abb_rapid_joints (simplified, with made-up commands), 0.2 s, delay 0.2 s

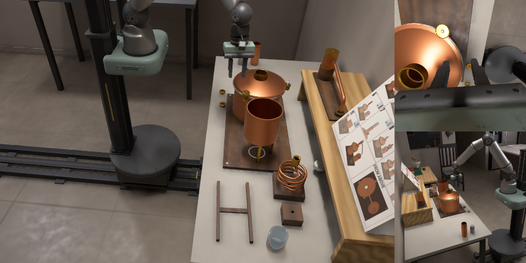R joints 5 28 -27 107 10 43 44, 480 -244 924, 2 -12 -99, -98 -18 0, 40. Torso joints 490. Base. Camera 431 -1342 1596, -7 74 -67, 99 10 1
MoveAbsJ [5.4,28.2,-26.6,107.5,10.1,43.1,43.9], v10, fine, tool0;
g_MoveTo 39.6;
Set_torso [490.1];
Set_base [0.0,0.0,0.0];

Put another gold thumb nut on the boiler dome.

MoveAbsJ [11.2,22.4,-17.6,115.8,6.0,34.2,15.2], v200, fine, tool0;
g_MoveTo 41.0;
